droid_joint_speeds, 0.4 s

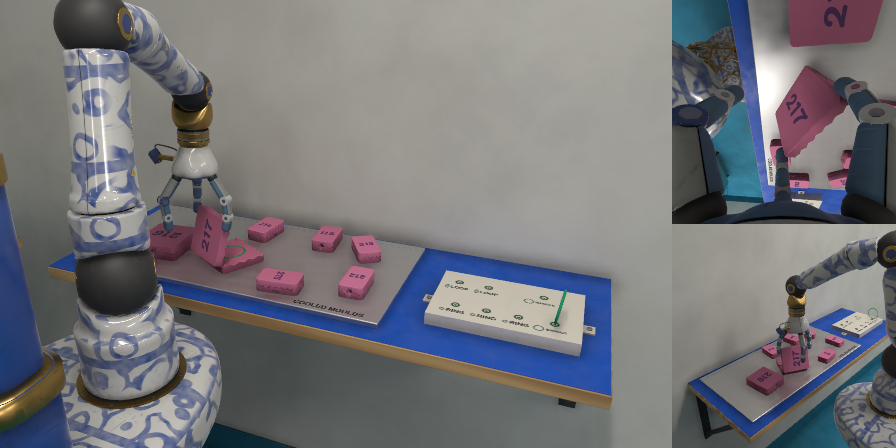R joints -42 7 -28 116 6 61 40, 397 103 111, -5 2 -100, 87 -48 -6, 113, tips 0 -58 148, 61 32 148, -59 30 147. Torso joints 424. Base. Camera -530 -577 584, 85 35 -40, 38 -92 0

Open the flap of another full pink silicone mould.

[-0.15, -0.20, 0.11, 0.24, -0.10, -0.08, 0.31, 0.31, 0.000, 0.000, 0.000, 0.000, 0.000, 0.000, 0.000, 0.000, 0.000, 0.000, 0.000, 0.000, 0.000]
